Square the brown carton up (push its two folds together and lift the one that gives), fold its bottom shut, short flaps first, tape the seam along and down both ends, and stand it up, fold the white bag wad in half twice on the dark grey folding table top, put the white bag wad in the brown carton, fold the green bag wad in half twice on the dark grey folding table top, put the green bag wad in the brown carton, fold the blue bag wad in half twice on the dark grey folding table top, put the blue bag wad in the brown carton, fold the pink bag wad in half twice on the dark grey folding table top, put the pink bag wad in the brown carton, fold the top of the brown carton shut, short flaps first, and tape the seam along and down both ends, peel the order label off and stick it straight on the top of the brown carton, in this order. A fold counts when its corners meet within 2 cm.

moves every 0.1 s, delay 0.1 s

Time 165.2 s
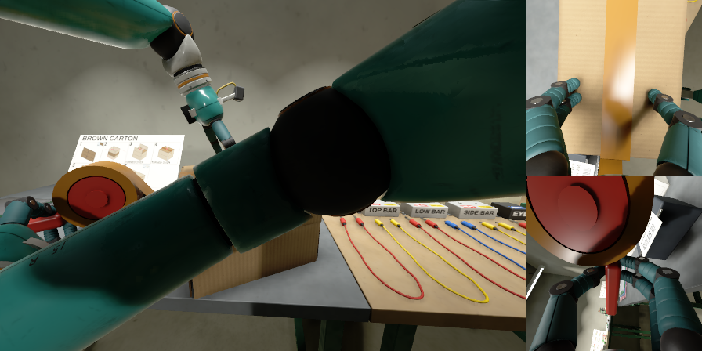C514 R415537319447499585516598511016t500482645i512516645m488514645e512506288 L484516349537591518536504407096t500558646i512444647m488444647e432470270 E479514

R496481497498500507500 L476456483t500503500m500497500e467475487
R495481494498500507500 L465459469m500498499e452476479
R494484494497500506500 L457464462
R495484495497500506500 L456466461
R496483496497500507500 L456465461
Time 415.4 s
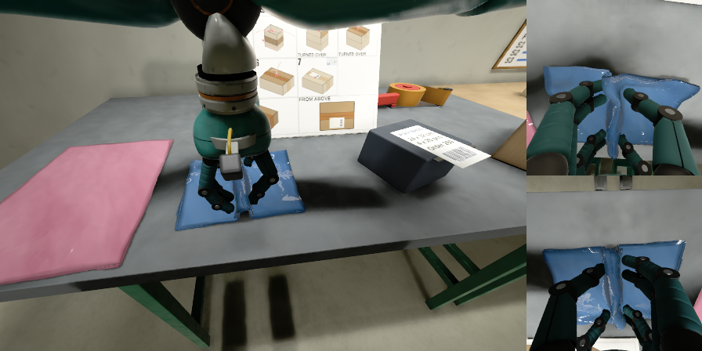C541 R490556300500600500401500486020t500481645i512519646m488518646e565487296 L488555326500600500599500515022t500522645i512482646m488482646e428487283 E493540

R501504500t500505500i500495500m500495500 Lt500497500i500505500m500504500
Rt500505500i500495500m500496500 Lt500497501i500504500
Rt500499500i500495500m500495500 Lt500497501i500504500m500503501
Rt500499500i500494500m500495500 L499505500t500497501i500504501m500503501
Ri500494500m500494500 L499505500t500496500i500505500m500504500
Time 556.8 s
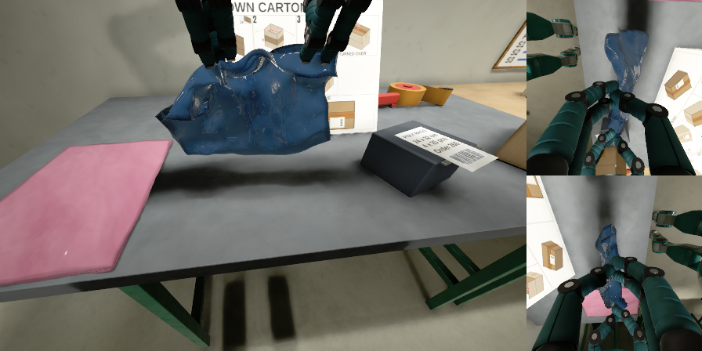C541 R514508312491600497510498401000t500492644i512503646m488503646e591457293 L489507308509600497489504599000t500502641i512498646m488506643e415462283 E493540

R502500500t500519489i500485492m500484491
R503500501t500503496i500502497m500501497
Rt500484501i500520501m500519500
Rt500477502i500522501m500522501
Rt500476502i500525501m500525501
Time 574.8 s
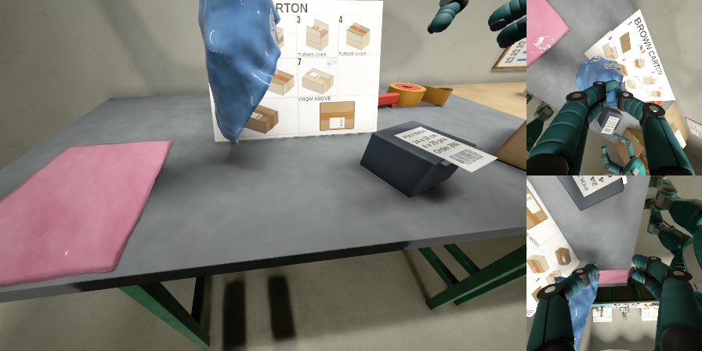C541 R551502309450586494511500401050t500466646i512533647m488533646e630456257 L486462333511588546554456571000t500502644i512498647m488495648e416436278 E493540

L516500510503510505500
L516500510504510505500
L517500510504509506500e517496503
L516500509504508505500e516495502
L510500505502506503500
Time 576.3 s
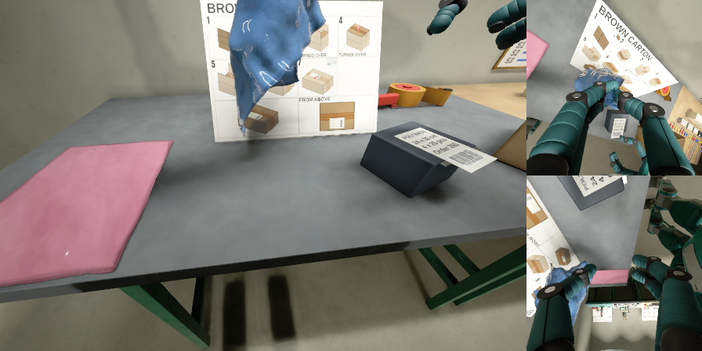C541 R551502309450586494511500401050t500466646i512533647m488533646e630456257 L499462340512585551575459551000t500501644i512498647m488494648e427434280 E493540

hold
hold
hold
hold
hold
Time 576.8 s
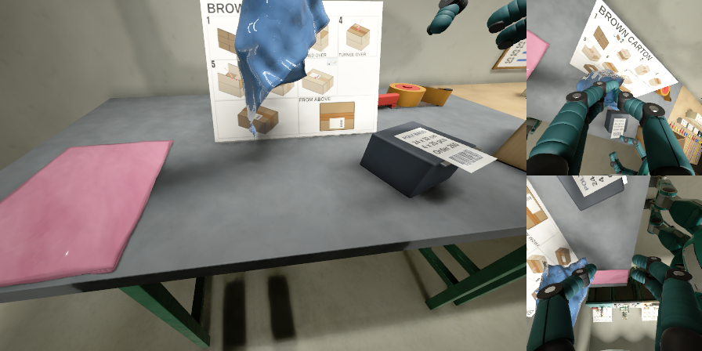C541 R551502309450586494511500401050t500466646i512533647m488533646e630456257 L499462340512585551575459551000t500501644i512498647m488494648e427434280 E493540

hold
hold
hold
hold
hold
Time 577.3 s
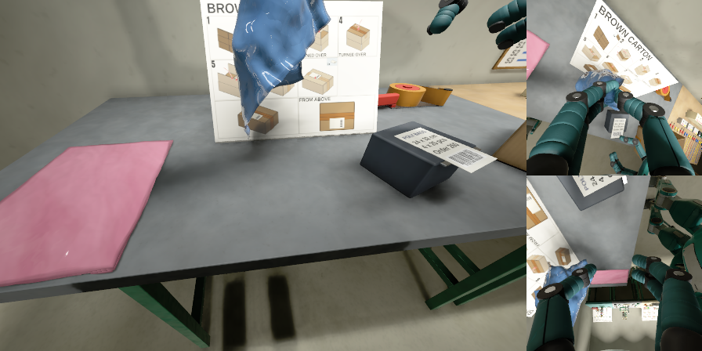C541 R551502309450586494511500401050t500466646i512533647m488533646e630456257 L499462340512585551575459551000t500501644i512498647m488494648e427434280 E493540

hold
hold
hold
hold
hold
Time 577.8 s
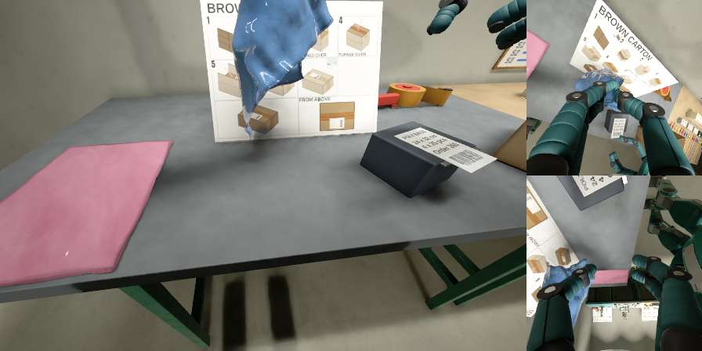C541 R551502309450586494511500401050t500466646i512533647m488533646e630456257 L499462340512585551575459551000t500501644i512498647m488494648e427434280 E493540

hold
hold
hold
hold
hold
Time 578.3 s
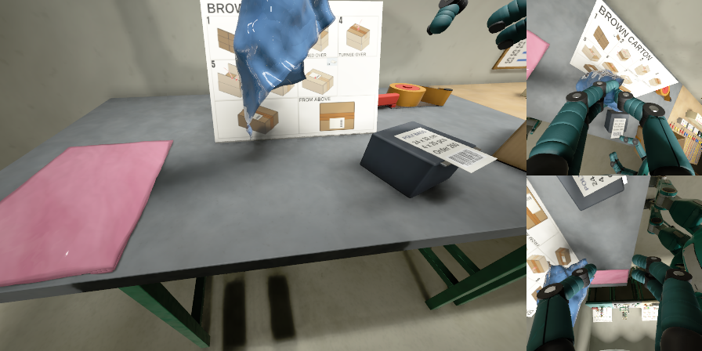C541 R551502309450586494511500401050t500466646i512533647m488533646e630456257 L499462340512585551575459551000t500501644i512498647m488494648e427434280 E493540

hold
hold
hold
hold
hold
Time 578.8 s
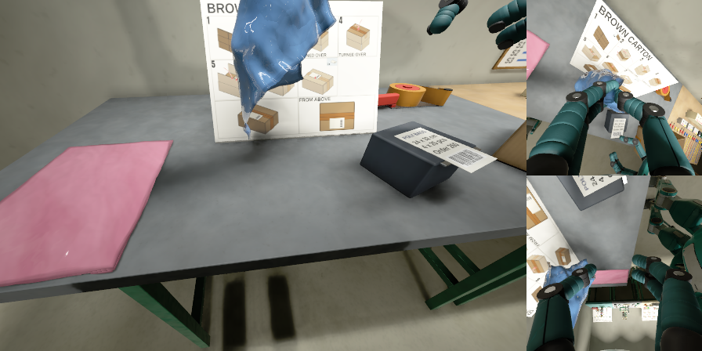C541 R551502309450586494511500401050t500466646i512533647m488533646e630456257 L499462340512585551575459551000t500501644i512498647m488494648e427434280 E493540

hold
hold
hold
hold
hold
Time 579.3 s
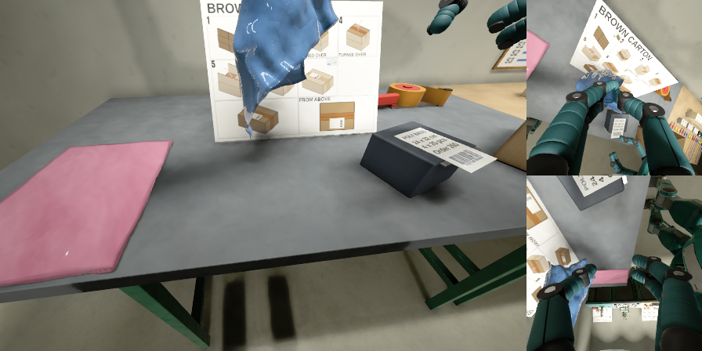C541 R551502309450586494511500401050t500466646i512533647m488533646e630456257 L499462340512585551575459551000t500501644i512498647m488494648e427434280 E493540

hold
hold
hold
hold
hold
hold
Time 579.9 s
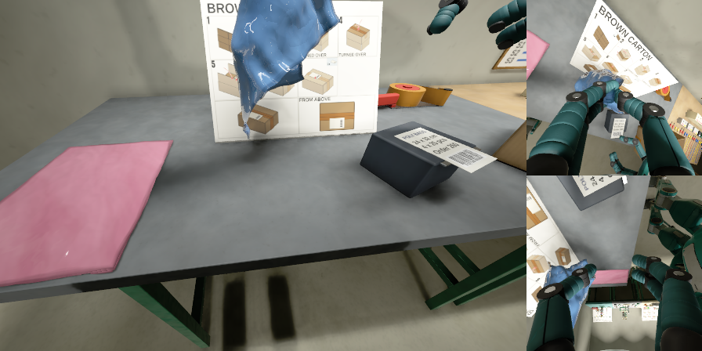C541 R551502309450586494511500401050t500466646i512533647m488533646e630456257 L499462340512585551575459551000t500501644i512498647m488494648e427434280 E493540

hold
hold
hold
hold
hold
hold
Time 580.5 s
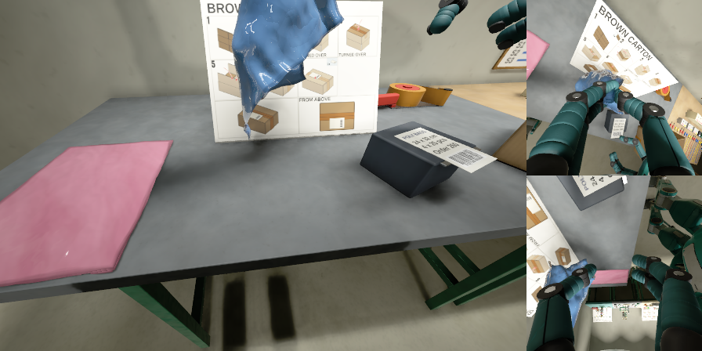C541 R551502309450586494511500401050t500466646i512533647m488533646e630456257 L499462340512585551575459551000t500501644i512498647m488494648e427434280 E493540

hold
hold
hold
R499499501t500499500i500501500
R497496509500500504500t500491500i500509500m500509501
R494493519499500508500t500487500i500513500m500513501
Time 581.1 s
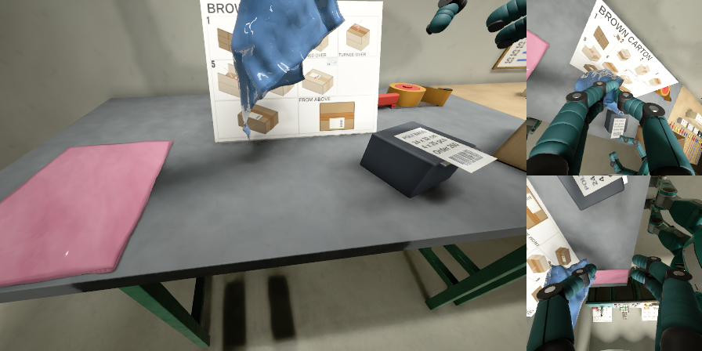C541 R551502309450586494511500401050t500466646i512533647m488533646e630457257 L499462340512585551575459551000t500501644i512498647m488494648e427434280 E493540

R492492523499500510500m500511500
R492491523499500510500
R492490523499500509500
R492490523499500509500
R491491523499501510500m500501500e490508514
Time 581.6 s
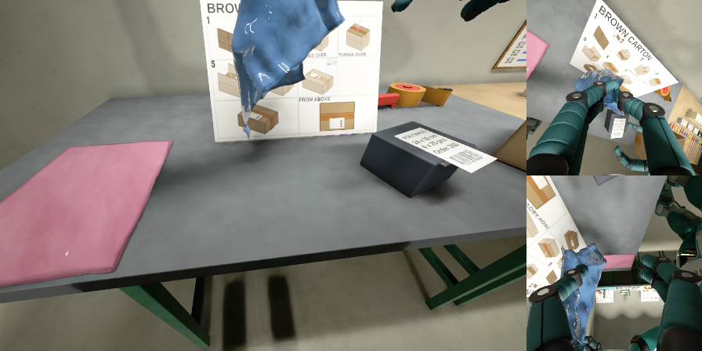C541 R547497321437577493511500401075t500453646i512545647m488545647e626462264 L499462340512585551575459551000t500501644i512498647m488494648e427434280 E493540

R492491523499501510500e489507514
R492491523499500510500e488509515
R492491523499500510500
R492492523499500509500
R492491522500500509500
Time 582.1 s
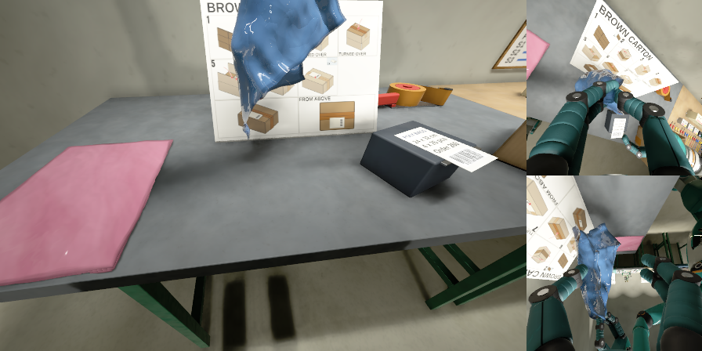C541 R542491335422562491511499401076t500453646i512546647m488546647e620467272 L499462341512585551575459551000t500501644i512498647m488494648e427434281 E493540

R495495513
hold
R500499500500501500500
hold
hold
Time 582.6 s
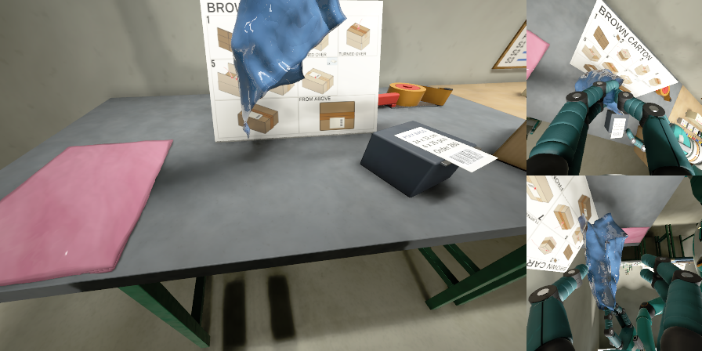C541 R540489339419557491511500401076t500453646i512546647m488546647e616470276 L499461340512585551575459551000t500501644i512498647m488494648e427434281 E493540

hold
R492506504t500506500i500494500m500494500
R484512507t500512500i500489500m500488500
R481515507i500488500m500488500
R482514505t500511500i500488500m500488500
R484511502t500503499i500497499m500497499
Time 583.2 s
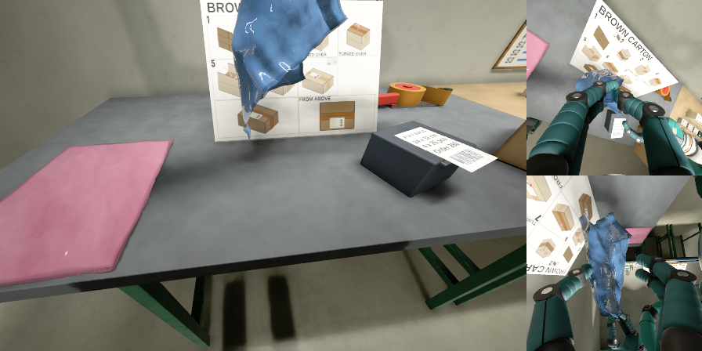C541 R535493341419557491511500401061t500461646i512539647m488539647e613472279 L499462340512585551575459551000t500501644i512498647m488494648e427434281 E493540

R487510500500500500500t500512497i500491498m500491498
R487510499t500502500i500498500m500498500e496502503
R488509499t500511498i500491499m500491499
R493504499t500499501i500499501m500500501
Rt500507499i500494499m500494499
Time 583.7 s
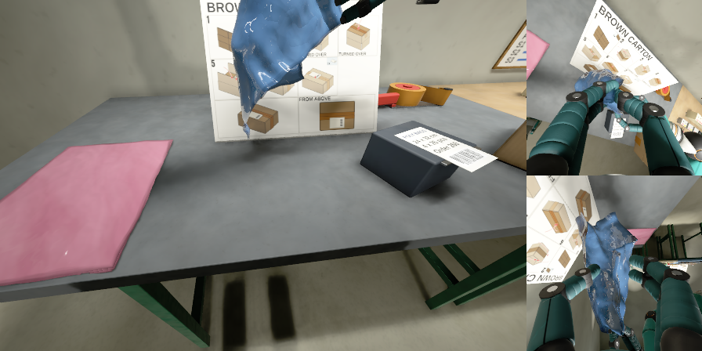C541 R527499342419557491511500401038t500472645i512528646m488528646e610475281 L499461340512585551575459551000t500501644i512498647m488494648e427434281 E493540

R500500500t500496502i500502501m500502501
hold
Rt500495501
Rt500498500i500502500
Rt500506500i500495500m500495500
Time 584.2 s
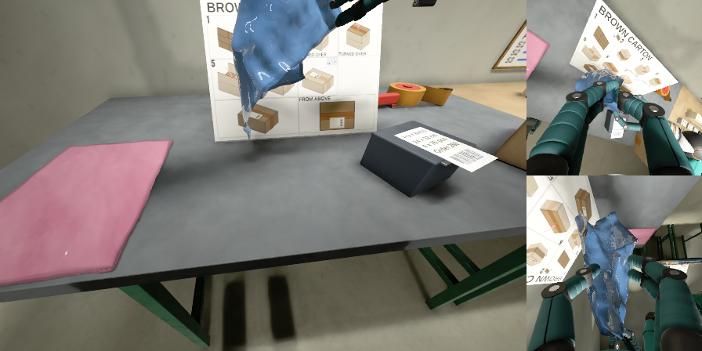C541 R526499342419557491511500401039t500471646i512527647m488527647e610475281 L499461340512585551575459551000t500501644i512498647m488494648e427434281 E493540

Rt500505500
Rt500505500i500495500m500495500
Rt500506500i500495500m500495500
Ri500495500m500495500
Rt500505500i500495500m500495500
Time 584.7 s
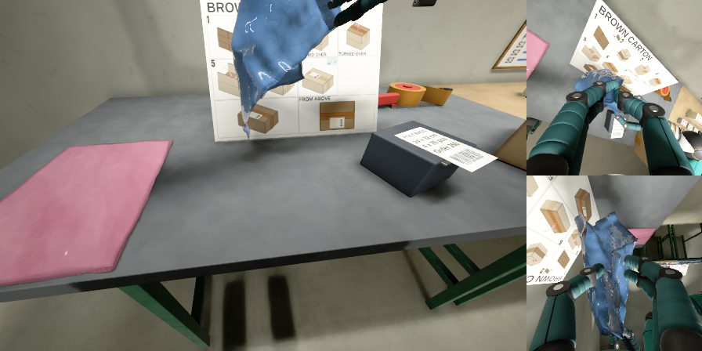C541 R526499342419557491511500401025t500479646i512521647m488521647e610475281 L499461340512585551575459551000t500501644i512498647m488494648e427434281 E493540

Rt500505500i500495500m500495500
Rt500505500i500495500m500495500
Rt500505500i500495500m500495500
Rt500505500i500495500m500495500
Rt500505500i500494500m500495500
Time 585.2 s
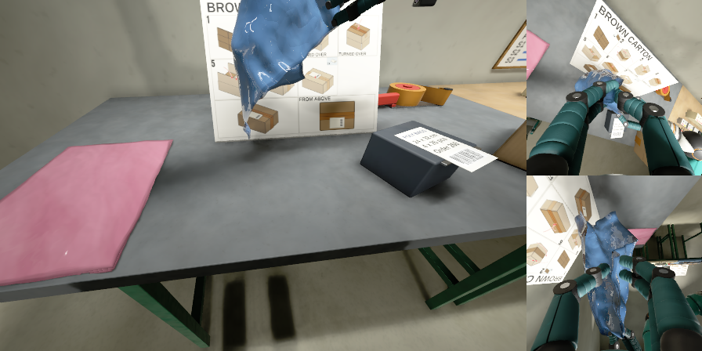C541 R526499342419557491511500401010t500486646i512514647m488514647e610475281 L499461340512585551575459551000t500501644i512498647m488494648e427434281 E493540

Rt500505500i500494500m500495500
Rt500505500i500494500m500495500
Rt500505500i500494500m500494500
Rt500505500i500494500m500494500
Rt500506499i500493499m500494499
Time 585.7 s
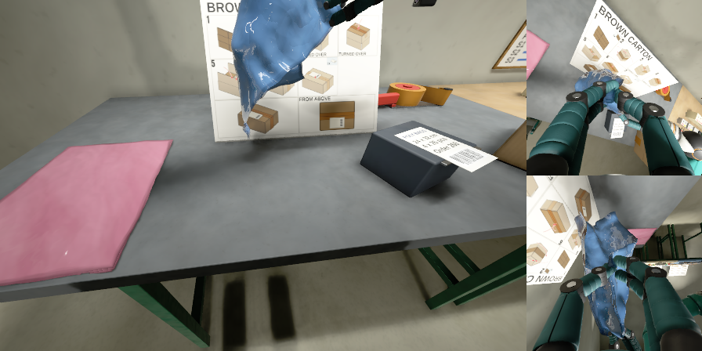C541 R526499342419557491511500401000t500492646i512507648m488507647e610475281 L499461340512585551575459551000t500501644i512498647m488494648e427434281 E493540

Rt500505498i500495498m500496498
Rt500516492i500487494m500487494
Rt500525486i500480490m500480490
Rt500529482i500477487m500477487
Rt500527483m500478488
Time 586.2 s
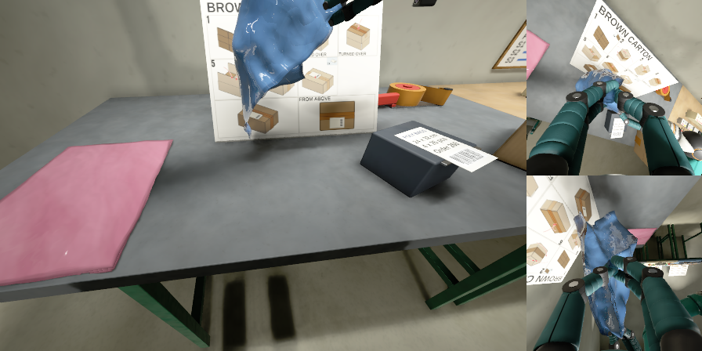C541 R526499342419557491511500401000t500495646i512502647m488505647e610475281 L499461340512585551575459551000t500501644i512498647m488494648e427434281 E493540

Ri500482489
hold
hold
hold
hold
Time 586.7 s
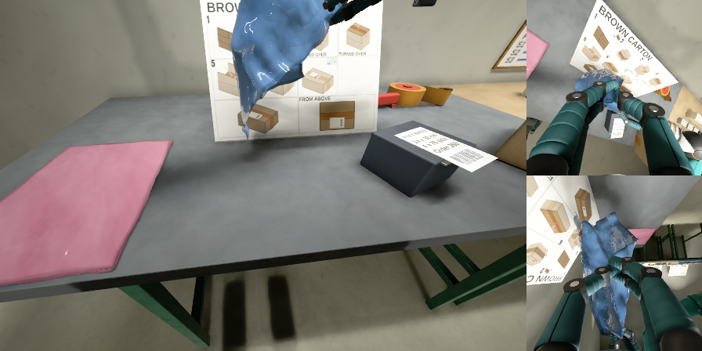C541 R526499342419557491511500401000t500497645i512500646m488504647e610475281 L499461340512585551575459551000t500501644i512498647m488494648e427434281 E493540

hold
hold
hold
hold
hold
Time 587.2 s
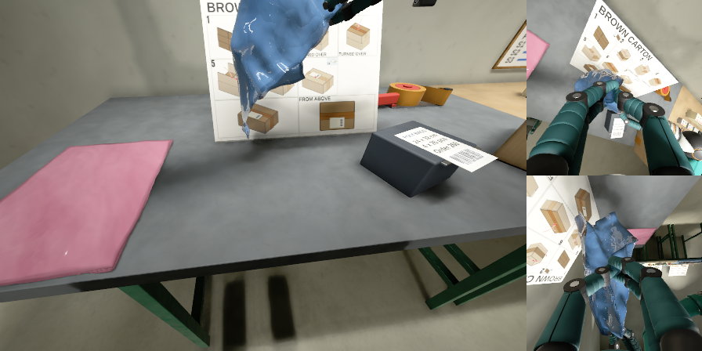C541 R526499342419557491511500401000t500497645i512500646m488504647e610475281 L499461340512585551575459551000t500501644i512498647m488494648e427434281 E493540

hold
hold
hold
hold
hold
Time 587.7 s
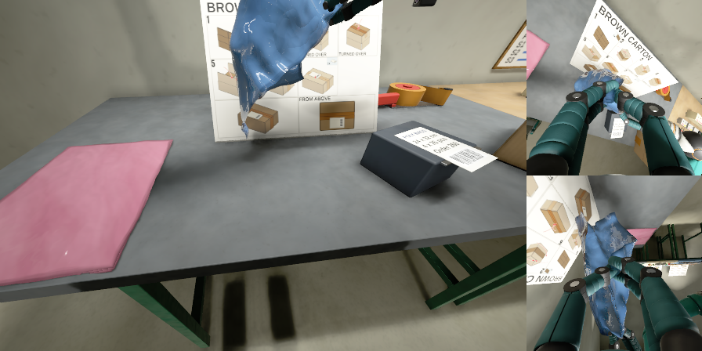C541 R526499342419557491511500401000t500497645i512500646m488504647e610475281 L499461340512585551575459551000t500501644i512498647m488494648e427434281 E493540

hold
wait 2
R498496493501500496500 L495502493498495499500
R496491486502500492500 L490504485495491497500
R494488483502501490500 L487504481494489496500
R494489483502501490500 L487505481494489496500
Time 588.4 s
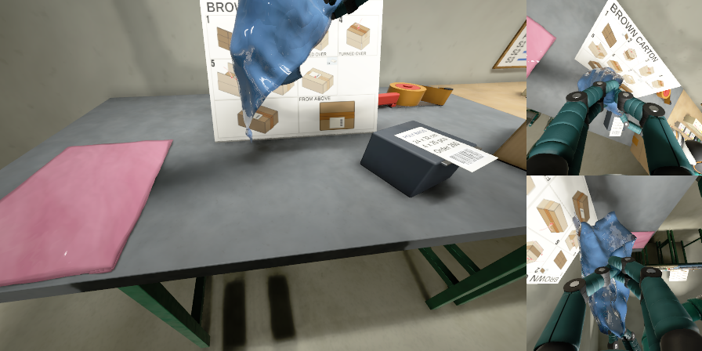C541 R525497338423563492511501401000t500497645i512500646m488504647e611472281 L496462336510587548569459559000t500501644i512498647m488495648e425434280 E493540

R495489483502500490500 L487505482493489496500
R495489483502500491500 L488505483493489496500
R495489483502500491500 L488505482493489496500
R495489483502500490500 L488505482494489496500
R495489484502500490500e498480501 L487504482494489496500
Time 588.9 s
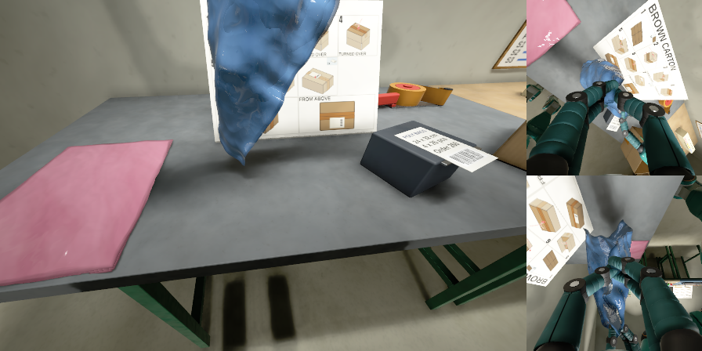C541 R522491329436576495510503401000t500497645i512500645m488504647e612463280 L489465326508592539552463577000t500502644i512498647m488495648e419435279 E493540

R494489484502501490500 L488504482493489496500e488499495
R494489483502501490500 L488505483493489496500
R494489483502500491500 L488504482494489496500
R494490483502500491500 L487506482493489496500
R495489484502500490500i500483490 L487505483493489497500
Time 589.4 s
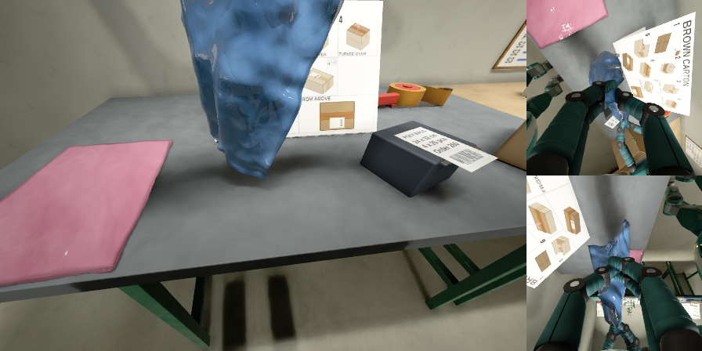C541 R520486320451587499510505401000t500497645i512500645m488504647e610454281 L482468316508595530532470590000t500502644i512497647m488496648e411436276 E493540

R494489484502500490500 L487505483494489497500
R494490483502500490500 L488505482494488496500
R494489483502501490500 L488505482493488496500
R494489483502501490500 L487504482493489496500
R495490484502500490500 L487505482494489496500
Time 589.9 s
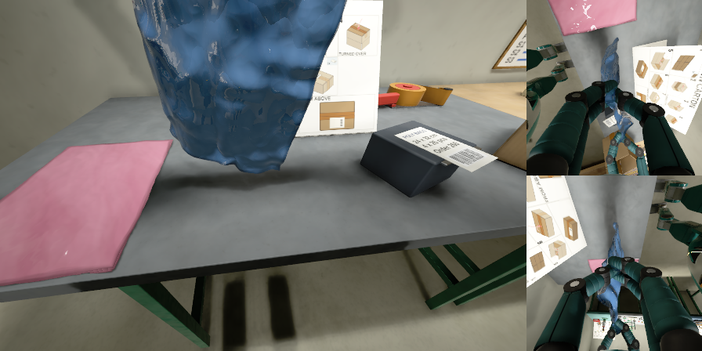C541 R517480311468595503510507401000t500497645i512500645m488504647e604446284 L475471307509598520510480597000t500502644i512497647m488497647e404438273 E493540

R494490483502500491500 L488505482494489496500
R494490483502500491500 L488504483493489496500
R495491484502500491500 L489504483494490496500
R497494489501501494500 L493503487496494498500e489499491
R499497492 L498501492498498499500
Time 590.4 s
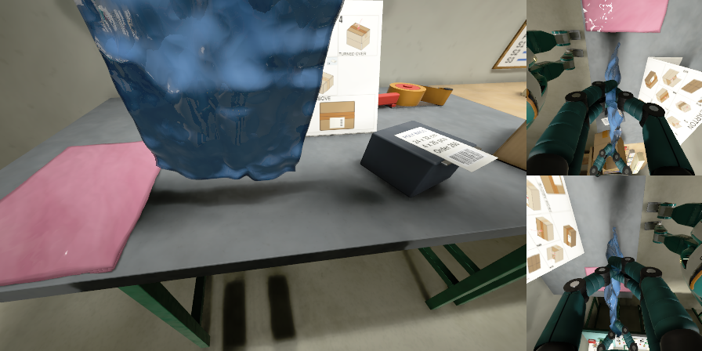C541 R514475302484598507511509401000t500497645i512500645m488504647e596438286 L468474297513599511490490599000t500502644i512496647m488497647e395440268 E493540

R501499494 L501500495
R502500495 L501501495
R501500495 L500500494
R500500494 L500500494
hold
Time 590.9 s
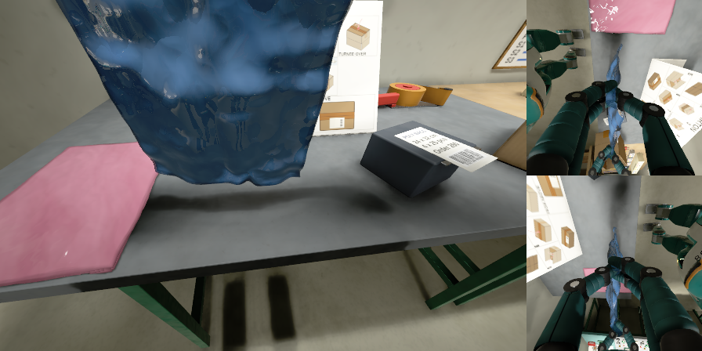C541 R515475299485599507510509401000t500497645i512500645m488504647e595437286 L468474294513599510490491599000t500502644i512496647m488497647e393440266 E493540

L501499500500499500500
hold
L500500500
hold
hold
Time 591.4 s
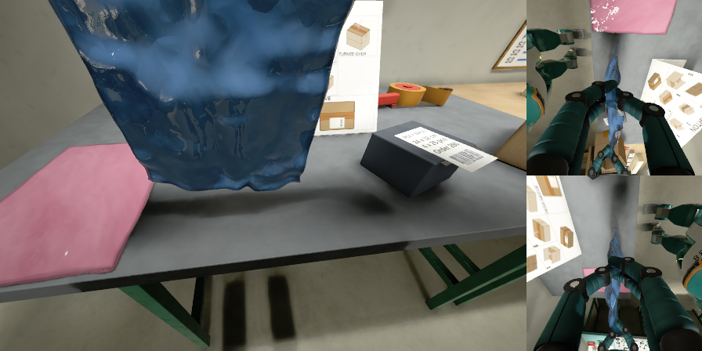C541 R515475299485599507510509401000t500497645i512500645m488504647e596437286 L468474293513599510489491599000t500502644i512496647m488497647e393439266 E493540

hold
hold
hold
hold
hold
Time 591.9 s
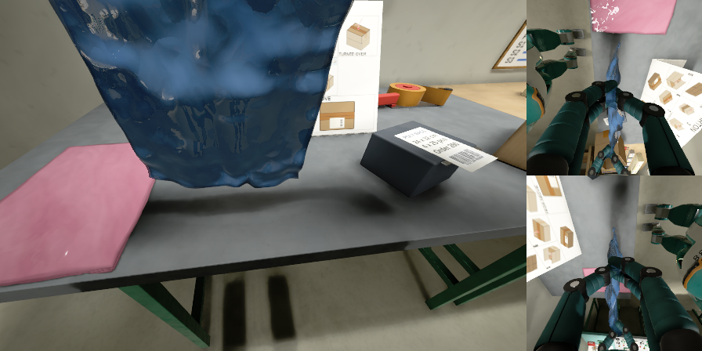C541 R515475299485599507510509401000t500497645i512500645m488504647e596437286 L468474293513599510489491599000t500502644i512496647m488497647e393439266 E493540

hold
hold
hold
hold
hold
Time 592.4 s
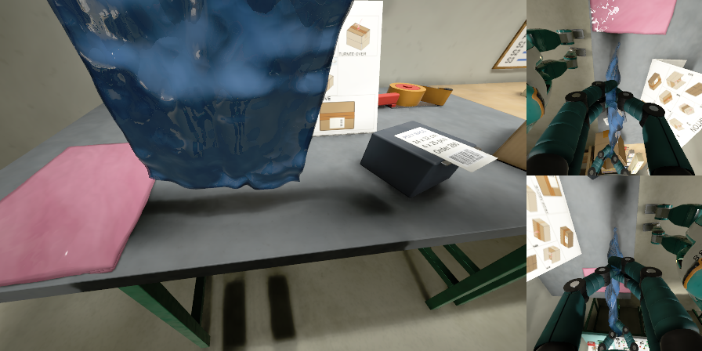C541 R515475299485599507510509401000t500497645i512500645m488504647e596437286 L468474293513599510489491599000t500502644i512496647m488497647e393439266 E493540

hold
hold
hold
hold
hold
hold
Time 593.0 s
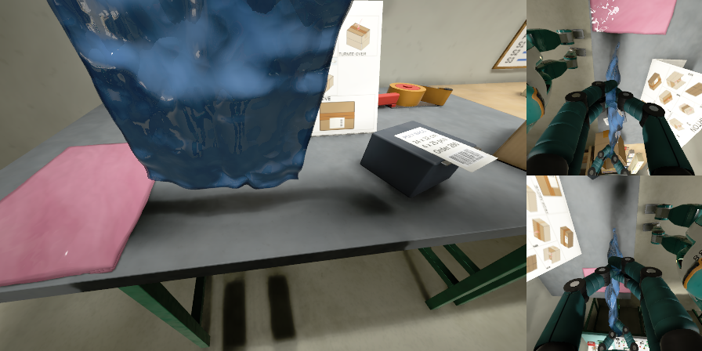C541 R515475299485599507511509401000t500497645i512500645m488504647e596437286 L468474293513599510489491599000t500502644i512496647m488497647e393439266 E493540

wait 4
R501508501e503501499 L499511501
R502516502e505504499 L499523502
R502519503 L498528503
R501519505 L498526505
R500521509499500500500 L498525509499500500500
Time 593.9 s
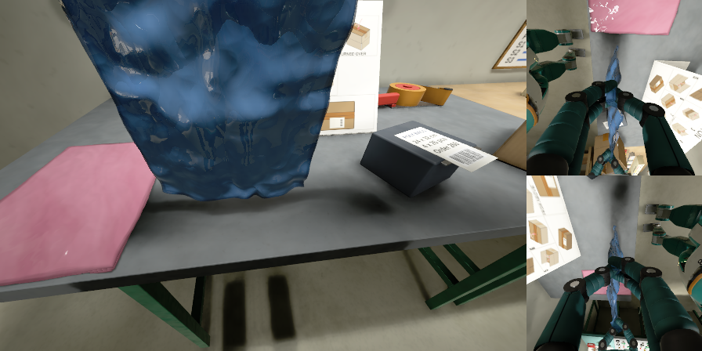C541 R515480299485599507510509401000t500497645i512500645m488504647e597439286 L468481294513599510489491599000t500502644i512496647m488497647e392443267 E493540

R499522514498500500500 L498525513498500500500
R498523518497500499500 L497525516497500500500
R498524519497500499500 L497524518497500499500
R498523520498500500500 L497523520498500499500
R498522520498500500500 L497522520498500500500
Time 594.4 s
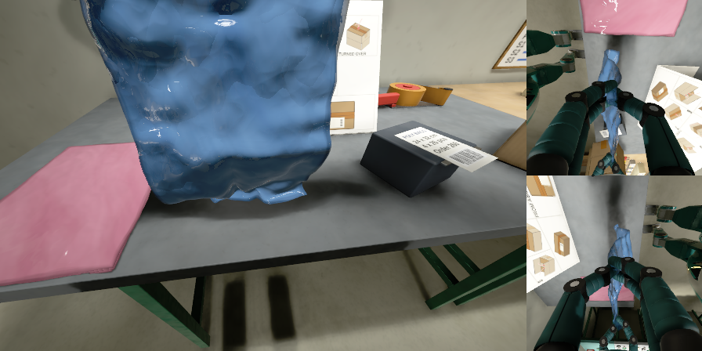C541 R515492307486599503511504401000t500497645i512500645m488504647e596446289 L467495301513599506489496599000t500502644i512496647m488497647e392452269 E493540

R498521521 L497522521e505509505
R497521522499500500500 L497522522499500500500
R497521523499500500500 L497520522499500500500
R497520523499500500500 L496520522498499500500
R498517521499500500500 L497517521
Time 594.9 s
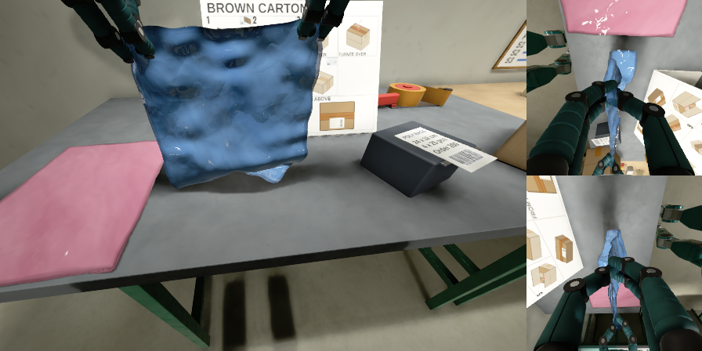C541 R513504318486599499511501401000t500497645i512500645m488504647e592454292 L465507313513599503489499599000t500502644i512497647m488497647e395458272 E493540

R498515519e491505504 L497515519
R498513518 L498512517
R498511518 L497511516
R498511517 L497511516
R498511517 L497511517
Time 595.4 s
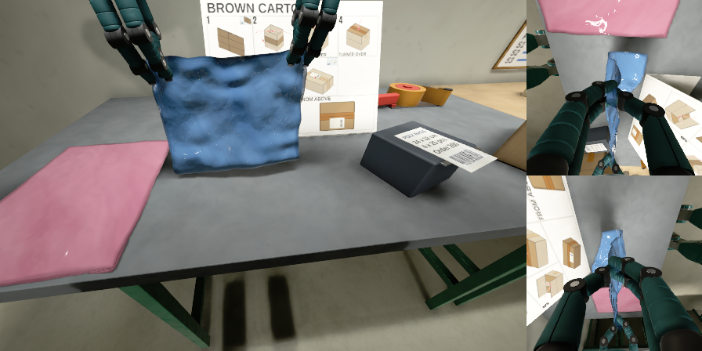C541 R512512329485599498511500401000t500497645i512500645m488504647e587458294 L464515323514599501489500599000t500502644i512497647m488497647e399463275 E493540

R498511518 L498511517500500500500
R498510517 L498510515
R499506510 L499506509
hold
R500500500
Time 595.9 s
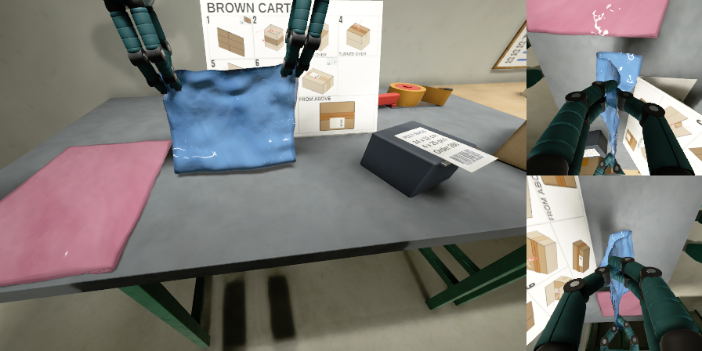C541 R511518337486599498511500401000t500497645i512500645m488504647e582461296 L463520331514599501489500599000t500502644i512497647m488497647e403466277 E493540

hold
hold
L499500501
R500495499 L500495500
R501482497501500500500 L500482498501500500500
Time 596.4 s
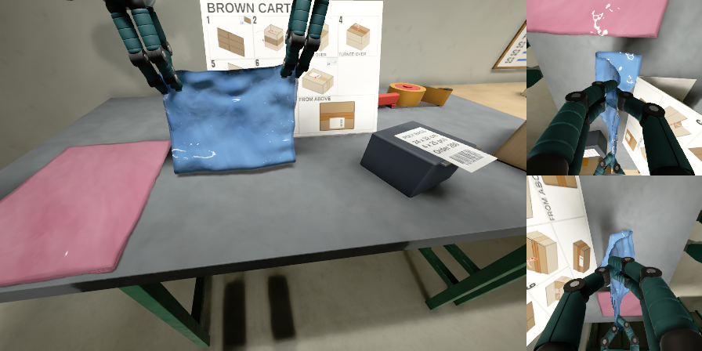C541 R511518337485599499511500401000t500497645i512500645m488504647e582461296 L463520331514599502489500599000t500502644i512497647m488497647e403466277 E493540

R501471496 L500471497
R501467495501500500500 L500468496501500500500
R501469495e501482498 L501469496e499481498
R501469495501500500500e501481498 L500469496501500500500
R501469494 L500469495
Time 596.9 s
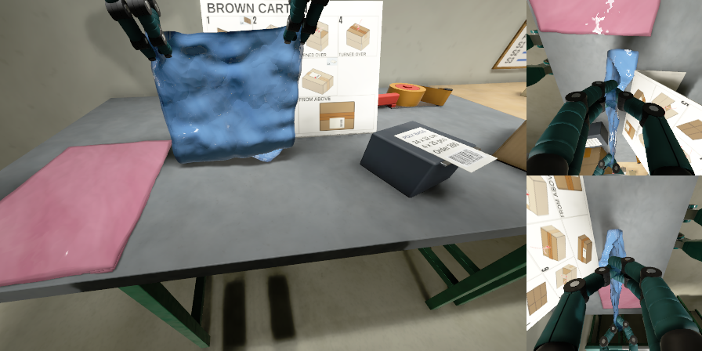C541 R512504335485599500511502401000t500497645i512500645m488504647e584455295 L464506330514599503489498599000t500502644i512497647m488497647e402459277 E493540

R501471491501500500500 L501471491501500501500
R502473489 L502473489
R503476486501500500500 L502476486501499500500
R502480483501500500500 L502480484
R502482480501500500500 L502482481501500500500
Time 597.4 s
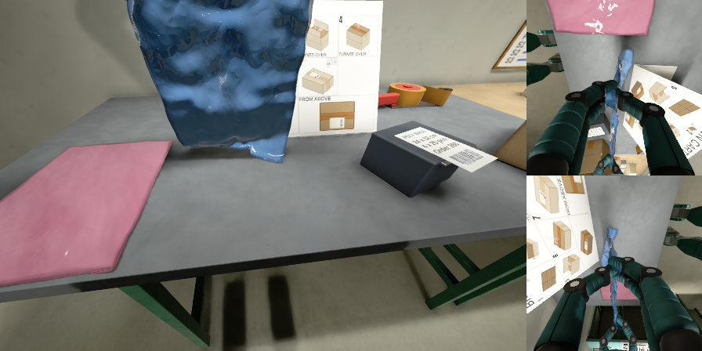C541 R512489330485599502511504401000t500497645i512500645m488504647e586447293 L464491325513599506489496599000t500502644i512497647m488497647e401451275 E493540

R503484478501500500500 L502484479
R503487477502500500500e510489493 L503486477501500500500
R503489476 L504488476501500500500
R503492476 L504492476501500500500
R503496476 L503495476e492493492
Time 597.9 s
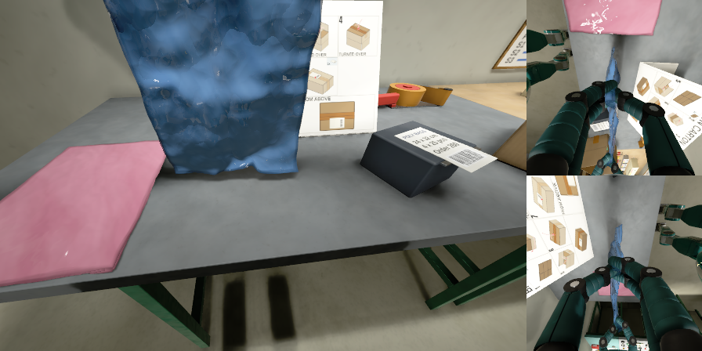C541 R514481318485599506511507401000t500497645i512500645m488504647e591442290 L465483313513599508489493599000t500502644i512497647m488497647e397447271 E493540

R503498475 L503498475
R503500475 L503499475
R503502474 L504502474
R503502475 L504502475
R503503477 L503502477
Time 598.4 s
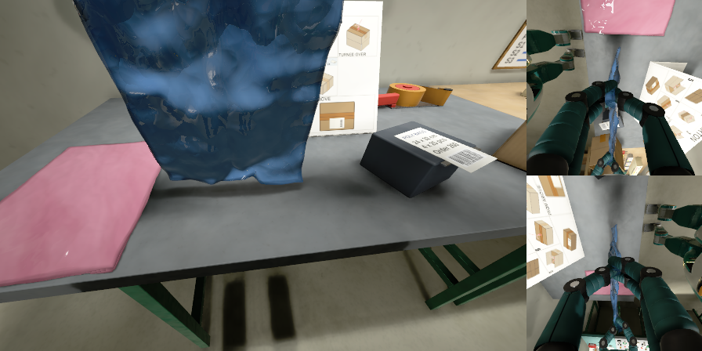C541 R515480305485599506511507401000t500497645i512500645m488504647e596440287 L467482299513599509489492599000t500502644i512497647m488497647e393444267 E493540

R503503481 L502502481
R502502485e504496497 L502502485
R501502488499500499500e502496498 L502502489499500500500
R501502490e502499499 L502502490
R501501491499500500500e502499498 L501501490499500499500
